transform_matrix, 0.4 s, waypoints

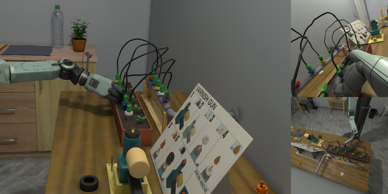R 285 583 99, 17 87 -46, 98 -18 3, 16, tips 23 32 129, 24 81 131, 8 52 87, -13 49 78. Base. Camera 1332 -272 564, -69 64 -33, 66 74 7
matrix: 0.062 0.983 0.174 0.285 0.461 -0.182 0.868 0.583 0.885 0.027 -0.464 0.099; gripper: 0.016; thumb: 0.023 0.032 0.129; index: 0.024 0.081 0.131; middle: 0.008 0.052 0.087; ring: -0.013 0.049 0.078
base: 0.000 0.000 0.000

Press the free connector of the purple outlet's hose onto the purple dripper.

matrix: 0.063 0.982 0.176 0.278 0.459 -0.185 0.869 0.548 0.886 0.026 -0.463 0.115; index: 0.023 0.080 0.130; middle: 0.008 0.053 0.089; ring: -0.013 0.048 0.079
